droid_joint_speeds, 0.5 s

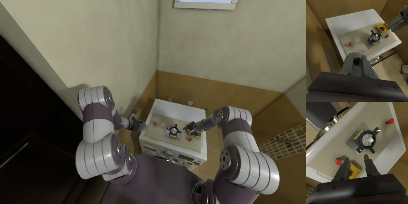R joints 1 31 51 79 66 23 -33, 449 -118 145, 17 35 -92, 47 79 39, 43. L joints 36 -5 67 111 100 41 12, 344 224 248, 56 -40 -72, -57 -82 1, 27. Torso joints 890. Base. Camera -6 26 918, 64 21 -74, 31 -95 0

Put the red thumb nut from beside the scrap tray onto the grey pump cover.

[-0.01, 0.26, -0.29, 0.01, -1.45, -0.10, -0.44, 0.51, 0.00, 0.00, 0.00, 0.00, 0.00, 0.00, 0.00, 0.82, 0.000, 0.000, 0.000, 0.000]
